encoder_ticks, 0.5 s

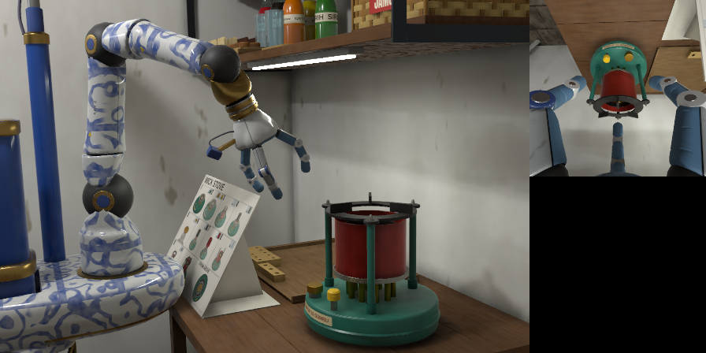R joints 19 0 -40 107 25 60 -127, 351 -313 324, 44 -3 -90, 48 85 21, 100, tips 0 -58 146, 50 29 147, -51 29 147. Torso joints 531. Base. Camera -107 -1376 500, 37 92 -14, 93 -38 -3
2264,2047,1588,3264,2328,2736,598,100,0,-58,146,50,29,147,-51,29,147,531,0,0,2048

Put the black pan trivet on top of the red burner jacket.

done
